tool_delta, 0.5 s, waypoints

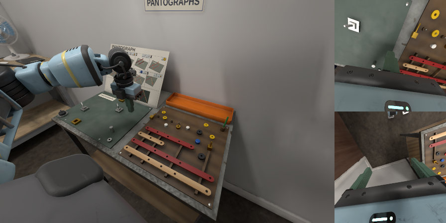R 302 186 5, 0 100 0, -83 0 57, 110. L -161 334 430, 0 100 -1, 92 0 -40, 0. Base. Head 34 39. Camera 414, 0 63 78, 100 0 0

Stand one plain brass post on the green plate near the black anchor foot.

R500500500 L507508494500500502530 B500500500
